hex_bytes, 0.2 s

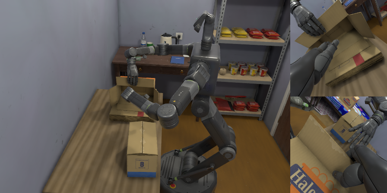R -51 798 1541, 1 100 0, 19 0 -98, 0, tips 16 40 123, 21 53 125, 5 49 125, -12 46 121, -27 49 109. L -52 849 1310, 1 98 19, -4 19 -98, 28, tips 56 -104 74, 27 -143 97, 5 -150 106, -17 -145 98, -40 -123 85. Base. Camera 1042, 1 51 86, 100 -3 0

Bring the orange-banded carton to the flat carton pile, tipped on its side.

80083C884800800800FFF8008008008008008008008008008008008008008008008078097FC800800800B558027FE800800800800800800800800800800800800800800800800
